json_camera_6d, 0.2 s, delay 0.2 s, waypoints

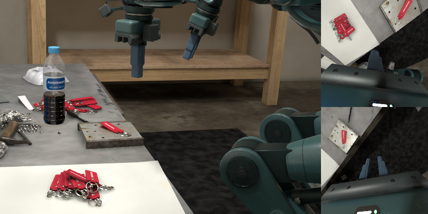R 81 -151 1455, -36 87 35, 34 -23 91, 20. L -54 -80 1167, -5 96 28, 57 -21 80, 0. Camera 484, 5 -96 -28
{"right": {"position": [0.081, -0.151, 1.455], "rotation": [-0.872, -0.442, 0.212, 0.337, -0.225, 0.914], "gripper": 0.020}, "left": {"position": [-0.054, -0.080, 1.167], "rotation": [-0.821, -0.197, 0.536, 0.570, -0.206, 0.796], "gripper": 0.000}}

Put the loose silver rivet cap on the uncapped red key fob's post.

{"right": {"position": [-0.047, -0.087, 1.472], "rotation": [-0.805, -0.590, 0.067, 0.255, -0.243, 0.936], "gripper": 0.020}, "left": {"position": [-0.099, -0.030, 1.214], "rotation": [-0.778, -0.210, 0.593, 0.627, -0.194, 0.754], "gripper": 0.001}}
